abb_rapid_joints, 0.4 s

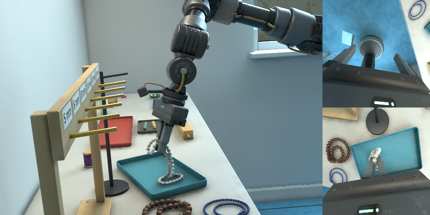R joints -60 137 39 93 -52 1 161, 613 -449 97, 32 -14 -94, -40 -92 0, 9. L joints 149 -6 -129 96 -35 53 -161, 457 -6 313, 0 0 -100, 0 -100 0, 110. Torso joints 660. Camera 1319 214 443, -71 -66 -24, -67 74 -6
T_ROB_R: MoveAbsJ [-60.4,136.9,39.1,93.2,-52.2,0.6,160.7], vmax, fine, tool0;
T_ROB_R: g_MoveTo 9.2;
T_ROB_L: MoveAbsJ [148.9,-6.1,-128.8,96.4,-35.4,53.4,-161.3], vmax, fine, tool0;
T_ROB_L: g_MoveTo 110.0;
Set_torso [660.1];

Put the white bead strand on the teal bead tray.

T_ROB_R: MoveAbsJ [-64.0,131.3,36.1,91.9,-46.9,-2.2,154.7], vmax, fine, tool0;
T_ROB_R: g_MoveTo 1.5;
